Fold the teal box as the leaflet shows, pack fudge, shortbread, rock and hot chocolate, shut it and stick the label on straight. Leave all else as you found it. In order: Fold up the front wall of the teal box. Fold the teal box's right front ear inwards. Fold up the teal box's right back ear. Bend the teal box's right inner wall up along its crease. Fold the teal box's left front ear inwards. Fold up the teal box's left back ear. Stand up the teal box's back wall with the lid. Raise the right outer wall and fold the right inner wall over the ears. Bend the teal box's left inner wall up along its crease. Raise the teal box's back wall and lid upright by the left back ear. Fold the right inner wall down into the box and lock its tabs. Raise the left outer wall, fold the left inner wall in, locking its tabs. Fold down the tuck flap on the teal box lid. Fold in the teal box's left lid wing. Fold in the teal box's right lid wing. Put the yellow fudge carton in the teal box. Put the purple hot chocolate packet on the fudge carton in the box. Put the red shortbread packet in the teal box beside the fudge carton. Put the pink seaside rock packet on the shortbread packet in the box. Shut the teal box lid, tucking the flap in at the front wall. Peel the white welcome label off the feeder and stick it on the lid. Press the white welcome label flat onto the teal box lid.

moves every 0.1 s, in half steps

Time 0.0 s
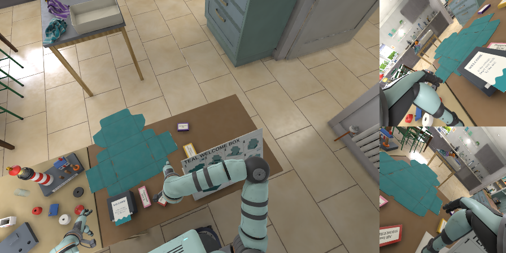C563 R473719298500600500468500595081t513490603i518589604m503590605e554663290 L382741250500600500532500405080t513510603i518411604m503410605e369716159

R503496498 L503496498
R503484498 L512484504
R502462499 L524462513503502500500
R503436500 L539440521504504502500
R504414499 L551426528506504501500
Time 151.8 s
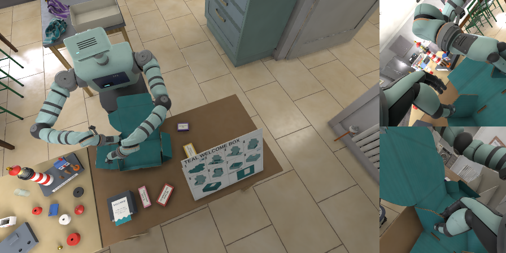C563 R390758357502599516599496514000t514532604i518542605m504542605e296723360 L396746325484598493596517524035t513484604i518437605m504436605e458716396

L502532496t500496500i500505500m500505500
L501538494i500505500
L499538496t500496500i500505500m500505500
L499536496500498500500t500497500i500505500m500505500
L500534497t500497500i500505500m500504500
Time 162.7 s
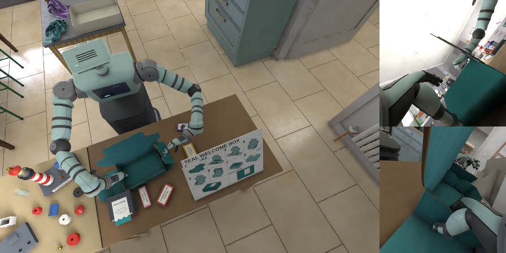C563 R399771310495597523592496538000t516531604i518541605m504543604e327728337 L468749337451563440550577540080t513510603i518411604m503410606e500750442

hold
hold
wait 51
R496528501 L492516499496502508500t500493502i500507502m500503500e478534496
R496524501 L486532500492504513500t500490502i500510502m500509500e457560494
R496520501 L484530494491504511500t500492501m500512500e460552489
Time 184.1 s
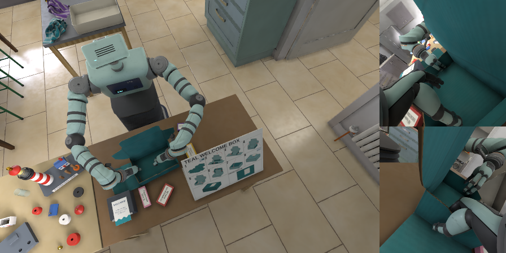C563 R416770319494597524593497538000t515531605i518542605m503543605e345727346 L457759329494599515589498545074t513504604i518417606m503417606e505720400

L500566503
L500550503
L498534501
L498524501
L500522503
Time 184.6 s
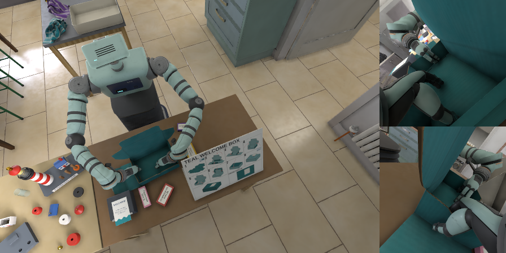C563 R416770319494597524593497538000t515531605i518542605m503543605e345727346 L457771329494599514589499546074t513504604i518417606m504418605e503727401

L500528503
L501528502
Lm500498502
hold
Lm499497503
Rt500505498i500497499m500498499 Lm498496503
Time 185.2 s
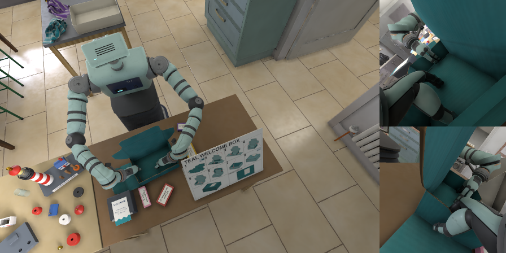C563 R416770319494597523593497538000t514531605i518542605m503543605e345727346 L456772329492599512589502546074t513505604i518417606m504419603e503729401

Rt500502500i500499500m500499500
Rt500499500i500501500m500501500 Lt499500501m498495504
Rt500499500m500502500
Rt500498500i500503501m500503500 Lt498500500
Rt500498500i500505501m500503500 Lm497494503
Rt500495499i500510500m500506500
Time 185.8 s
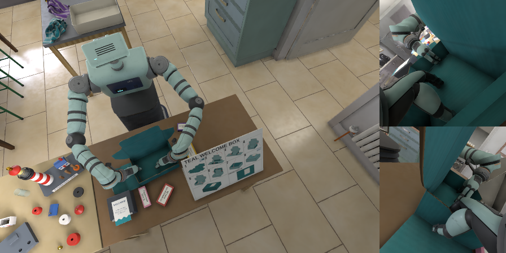C563 R416771319494597523593497538005t514528605i517544606m503546605e345728346 L457771329491599511589503546074t513504605i518417606m504419605e503729401

Rt499489499i500516500m500511500 Lm497494503
Rt499481499i500518500m500515501 Lm497493503
Rt498475498i500519499m500517500
Rt499471497i500518499m500518500 Lm497493502
Rt499472496i500515499m500516500 L500528503
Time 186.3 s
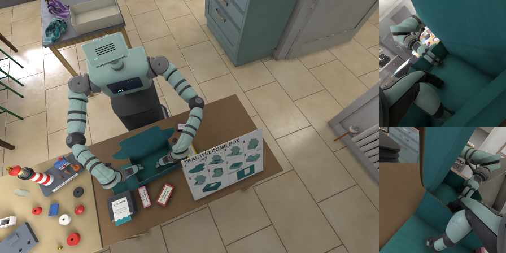C563 R416771319494597523593497538059t513499603i518570605m503570605e345728346 L457771329491599511588503546074t512504605i518417606m504418606e504729402

Rt501480496 Lm496492501
Rt500490498
Rt500505502m500503500 Lt500501499
Rt499514504m500501500 Lm496492501
R499496498t500515505i500498501m500499500
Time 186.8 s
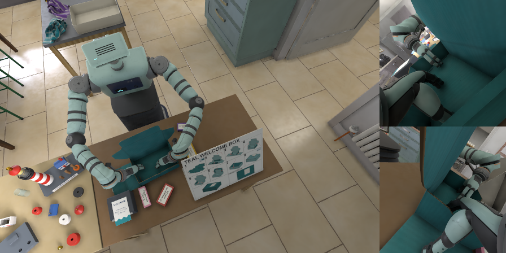C563 R416770319494597523593497538071t513494603i518577605m503578605e345728346 L457771329491599511589503546074t512504604i518417606m504418605e504729402

R499480498t500514503i500495501m500497500 Lm496491501
R499460498
R499440498
R498426497i500499500
R495420493500502500500t500497499i500505499m500502500 Lt501500501
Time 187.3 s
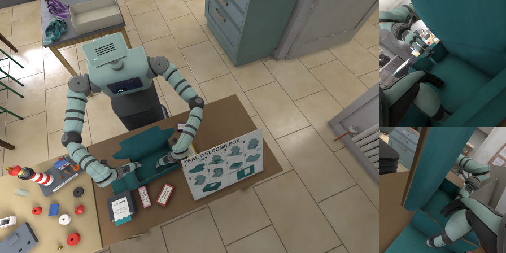C563 R416756319494597523593497538056t513505605i518572606m503575605e344721344 L457771329491599511589503546075t512505604i518417606m504417605e504729402

R489424491503510500500
R463450475506528501500m500502500
R437478459507546503500 Lm496491501
R425494450507556503500
R425498450507558503500 Lm495490501
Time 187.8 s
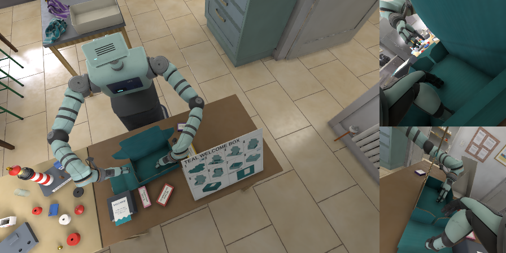C563 R405746312500596528600498507063t513501605i518577605m503577605e330716345 L457771329491599511589503546074t513504605i518417606m504418605e504729402

R428498453507556503500e425488516
R428498453507556503500e429484518
R428500453507558503500
R428504453507556503500
R437518459507548503500
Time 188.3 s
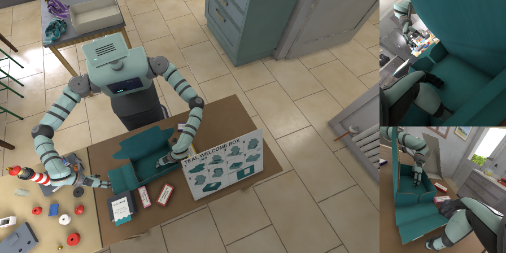C563 R383746298515594530587502450063t513501604i518577605m503577605e311712350 L457771329491599511589503546074t512504605i518417606m503418605e504729402

R451532469505538504500 Lt501500500m496489501
R473538482502520503500 Lt501500499
R491534491500506500500
R500522497
hold
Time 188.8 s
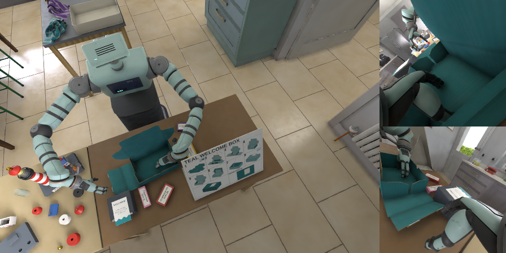C563 R378754295519594529579503439063t513501604i518577605m503577605e306715353 L457771329491599511589503546074t513504604i518417606m503418605e504729402

Lm496488500
Lt500500501
hold
hold
R499502496 Lt499500500
R500504493
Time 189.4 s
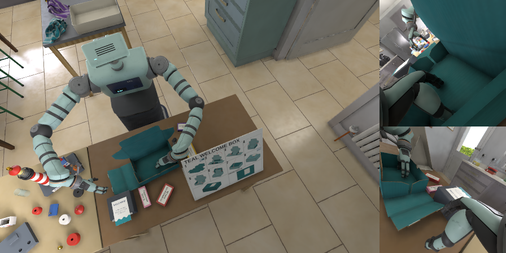C563 R378754295518594529579503439063t513501604i518577605m503577605e306715353 L457771329491599511589503546074t513504605i518417606m503417605e504729401

hold
Lm496488501
hold
Lm496487501
R500506497
R499520496 Lt499501499m496487500
R499534496
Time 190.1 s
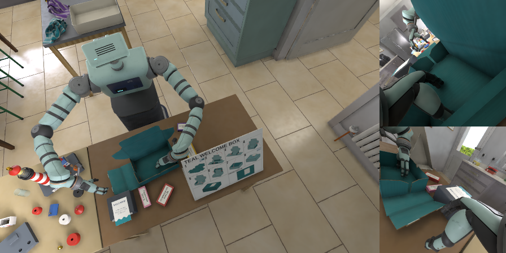C563 R379755295518594529579503439063t513501604i518577605m503577605e307716352 L457771329491599511589503546074t513504605i518417606m503417605e504729402

R503542498
R511540502
R521520509
R529502514 Lt500500501
R533490516
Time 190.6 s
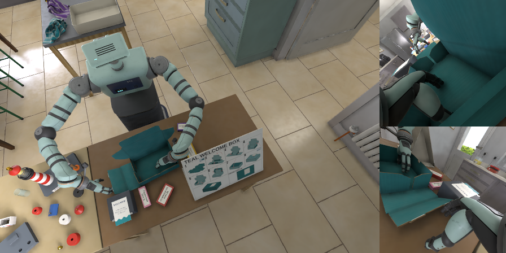C563 R383763297518594529579503439063t513501604i517577605m503577605e308720352 L457771329491599511589503546075t512505604i518417606m504417605e504729402

R533488516
R532502514
R528520512 Lm498494501
R521536509e512512496 Lt500495501i500503501m499501501
R519542509i501500501 Lt500489501i500507501m500504500
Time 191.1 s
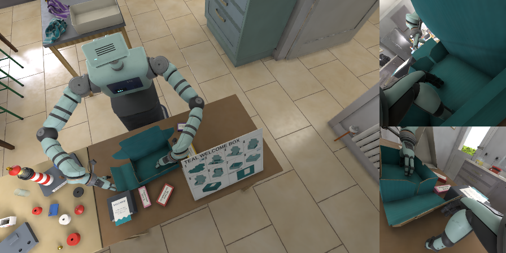C563 R391766301518594529579503439063t513501604i517577605m503577605e311720351 L457771329491599511589503546075t513505605i518418606m504418604e504729401

R516534508 Lt500487502i500508501
R515520507500498500500 Lt500487502
R511500502494492499500 Lt500489501i500501500m499501502
R506486498488482496500i499500499 Lt500493501i500499500
R505474497480470492500 Lt500495500i500498499m499500502
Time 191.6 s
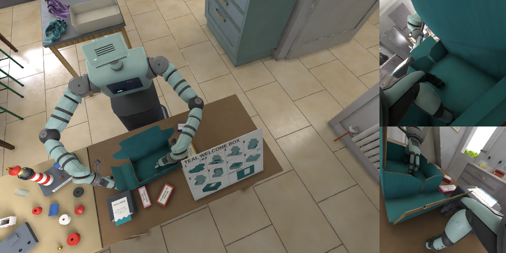C563 R394769302518595526583499445063t513501604i518577606m503577605e312723351 L456772329493599512589501546070t513504605i518423606m504419603e503729401

R508468497475462488500 Lt500497500i500497499
R512468496471458484500 Lm499499502
R518468497471456479500 Lt500498501i500497500
R524472500471454476500i501501500
R530474501474454474500
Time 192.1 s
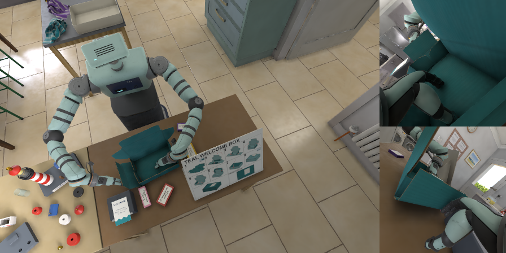C563 R397762301525596510595477479063t513501604i517576605m503577605e314728351 L456772329493599512589501546073t513504605i518419606m504419603e503729401

R537480503478456472500 Lt500499500
R541484506481460469500
R540490511485464469500i501503500
R538496515493470469500i501503500
R535498519501480470500i501503500
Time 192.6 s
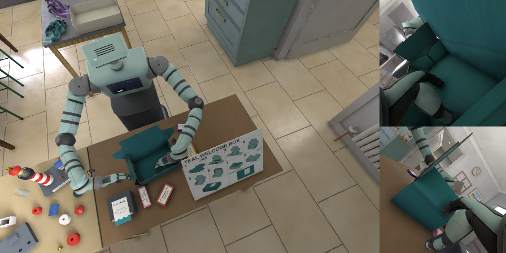C563 R408757303552585508582448523063t513501604i518576605m503577605e326737350 L456772329493599512589501546073t513504605i518418606m504419603e503729401

R533500523506486474500i501503500e539538510
R533496523507490478500e541536510
R535494519506492484500e543524509
R537494518504492492500e545514505
R540496518502490499500e544508501
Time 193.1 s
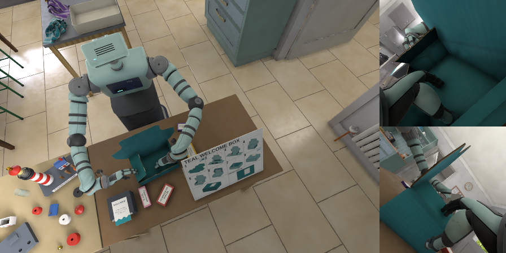C563 R417755308565574518568433528064t513501604i518579605m503577605e337744353 L456772329493599512589501546073t513504605i518418606m504419603e503728401

R539500517495490511500
R533506516491490521500i500499500
R522504511489492522500
R513504505489494520500
R506504501494498512500i499499500
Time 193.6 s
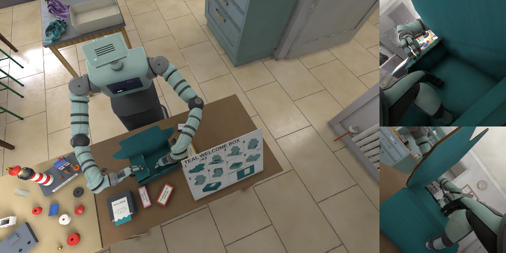C563 R424756312554583517574444538064t513501604i518578605m503577605e343740350 L456772329493599512589501546073t513504605i518418606m504419603e503729401

Rm501501500
hold
hold
R504504499495500511500t500504500i500496500m500497500
R507506503491500521500t500505500i500495500m499495500
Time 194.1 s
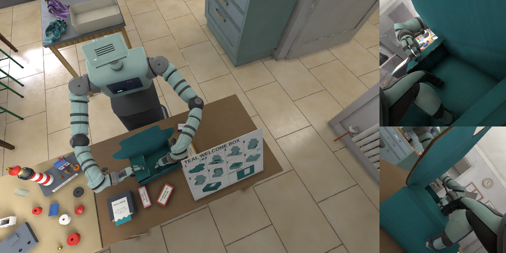C563 R425757312546588514578452540061t513503604i518576605m504577605e343739350 L456772329493599512589501546073t513504605i518418606m504419603e503729401

R507508503487500526500t500505500i500500501
R506510501485500528500t500505500i500502500m500495500
R503514500484500529500t500505500m501500500
R503514500485500530500i500502499m500501500
R503516500485500530500t499504500
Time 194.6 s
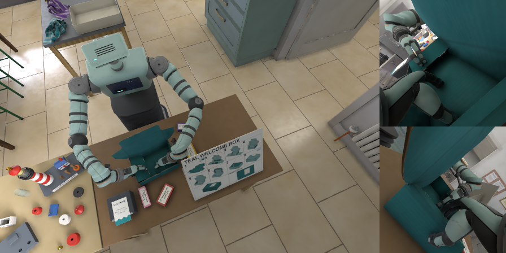C563 R425760312521598501587481545054t513510604i518577605m504574605e344734348 L456772329493599512589501546073t513504605i518418606m504419603e503729401

R502516499485500530500t499504500i500501500
R499516498487500524500t500504500
R499514498491500519500t500504500
R498512497492500516500
R495514496492500513500t500503500
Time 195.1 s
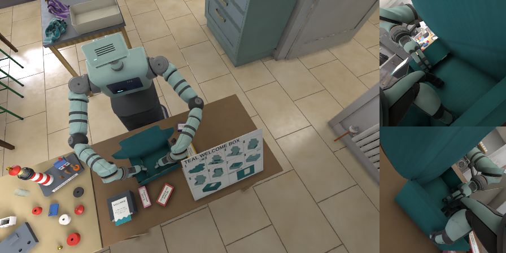C563 R423765311502600491589503546049t513515605i518578605m503575605e347730347 L456772329493599512589501546073t513504605i518418606m504419603e503729401

R495514496495500511500t500503500
R495514496497500510500
R495512496497500507500t500503500
R495510496498500504500
R495506496504500495500t500503500
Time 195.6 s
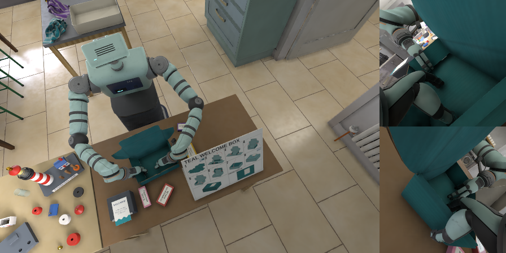C563 R422768310496599488588509546046t513518605i518578605m503575605e348730347 L456772329493599512589501546073t513504605i518418606m504419603e503729401

R495504496508500484500
R494504495511500480500t500503500
R492504496511500480500
R495502496511500480500t500503500m500499500
R498496497509500481500m500499500
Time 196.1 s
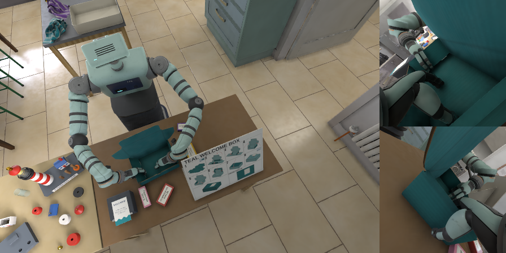C563 R421768310515599498588488546043t513522605i518578605m503577605e344734348 L456772329493599512589501546073t513504605i518418606m504419603e503729401

R498496497508500487500t500503500m500499500
Rm500499500
R500498500500500497500t499503500m500499500
Rm501500500
hold
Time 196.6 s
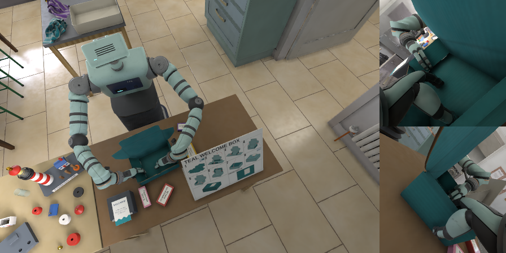C563 R421768310520598500587483546041t512526605i518579605m504578605e344736348 L456772329493599512589501546073t513504605i518418606m504419603e503728401

Rt500502500
hold
Rt500503500m499500500
hold
Rt500503500
R500500500501500502500t500499500i500498501
R500502500495500511500t502513495i500488501m501494500
R503506500489500520500t504527486i499477499m501488499
R503506500489500520500t505535479i499471496m500485498
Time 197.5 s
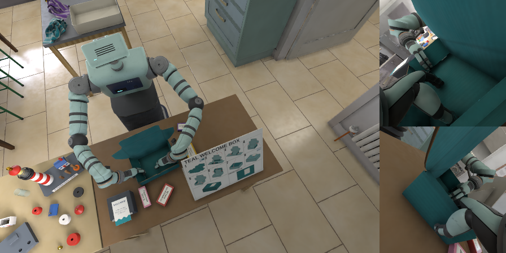C563 R420768310512599496588491546027t513533603i518572606m504574605e344734348 L456772329493599512589501546073t513504605i518418606m504419603e503729401

R507504503493500517500t505531481
R508504504495500513500t505531481i500477495m500491498
R508502504494500509500t505531481
R508502504496500505500
Rm500494499
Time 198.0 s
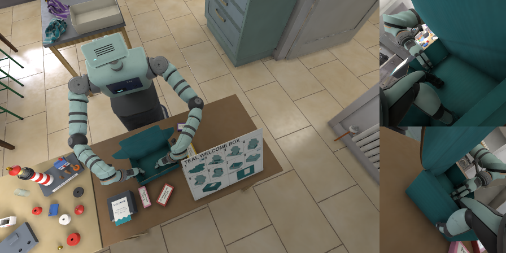C563 R420769309501600490589503546017t513537602i518566605m504567604e346732347 L456772329493599512589501546073t513505604i518418606m504420603e503729401

R507504503
hold
hold
hold
R508504504499500491500t504524487i499484497m500497500
